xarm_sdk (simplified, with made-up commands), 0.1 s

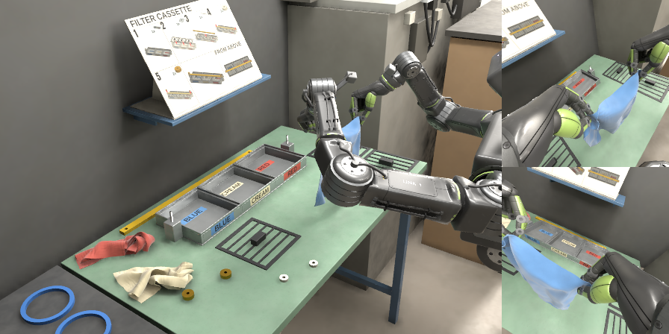R 480 -163 269, 4 37 -93, 100 -3 4, 0, tips 15 40 125, 22 49 125, 6 48 125, -10 43 56, -22 42 51. L 511 21 297, -21 -30 -93, -85 53 2, 0, tips 15 -46 121, 24 -56 125, 6 -54 124, -10 -43 56, -22 -42 51. Base. Camera -14 1237 915, 48 -74 -48, -85 -52 -5
right.set_servo_cartesian([479.8, -163.1, 268.8, 177.7, -21.8, 89.4])
right.set_gripper_position(0)
right.move_thumb(14.8, 40.0, 125.1)
right.move_index(22.2, 49.2, 125.3)
right.move_middle(6.1, 48.3, 125.3)
right.move_ring(-9.9, 42.7, 55.7)
right.move_little(-21.7, 41.8, 51.0)
left.set_servo_cartesian([510.9, 21.3, 297.1, 179.0, -21.5, -121.5])
left.set_gripper_position(0)
left.move_thumb(15.5, -46.4, 121.2)
left.move_index(23.7, -56.1, 124.7)
left.move_middle(6.2, -54.4, 124.2)
left.move_ring(-9.9, -42.9, 56.1)
left.move_little(-21.8, -41.6, 51.0)
base.move(0.0, 0.0, 0.0)

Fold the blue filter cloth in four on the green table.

right.set_servo_cartesian([481.7, -170.8, 279.3, 178.7, -18.0, 90.6])
right.move_thumb(18.3, 70.9, 110.7)
right.move_index(18.4, 34.2, 118.3)
right.move_middle(4.5, 34.7, 117.2)
right.move_ring(-10.1, 42.1, 56.1)
right.move_little(-21.0, 41.0, 51.8)
left.set_servo_cartesian([510.6, 15.3, 293.2, 179.7, -23.9, -114.4])
left.move_thumb(17.9, -64.5, 112.2)
left.move_index(21.0, -43.5, 119.5)
left.move_middle(4.8, -43.8, 118.3)
left.move_ring(-10.0, -42.6, 56.6)
left.move_little(-21.5, -41.6, 51.0)
